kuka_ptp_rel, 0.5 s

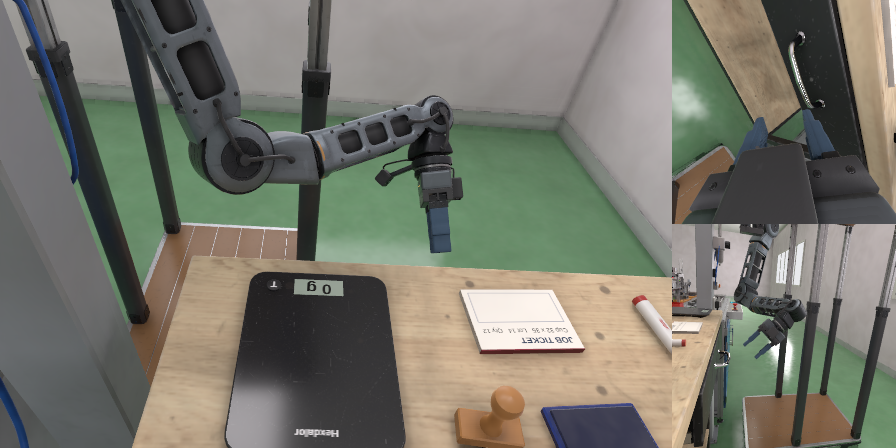R joints -42 23 -79 89 -23 -108 31, 395 483 818, 73 13 -68, 69 -20 70, 52. Torso joints 475. Camera 940 250 1339, -75 7 -66, 2 100 8

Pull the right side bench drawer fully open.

PTP_REL {A1 -4.53, A2 5.94, A3 -1.64, A4 -6.28, A5 -0.23, A6 -2.15, A7 -7.78}
GRIP(35.4)
